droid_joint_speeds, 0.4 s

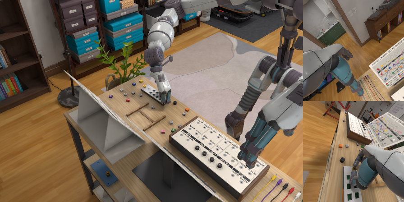R joints 62 56 -69 103 88 -50 -42, 598 -197 23, 0 -1 -100, 25 97 0, 6, tips 24 40 133, 27 77 136, 9 54 92. L joints 99 64 -60 88 73 -81 20, 771 487 483, 0 0 -100, -100 0 0, 119, tips 22 14 152, 30 -130 154, 6 -130 154. Torso joints 533. Base. Camera 1186 669 936, -38 -65 -66, -86 52 -1

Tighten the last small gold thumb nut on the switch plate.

[0.25, -0.39, -0.11, -0.53, 0.52, -1.11, -1.78, 0.95, 0.000, 0.000, 0.000, 0.000, 0.000, 0.000, 0.000, 0.000, 0.000, -0.01, 0.00, 0.00, 0.00, 0.00, 0.01, 0.00, 0.00, 0.000, 0.000, 0.000, 0.000, 0.000, 0.000, 0.000, 0.000, 0.000, 0.003, 0.000, 0.000, 0.000]
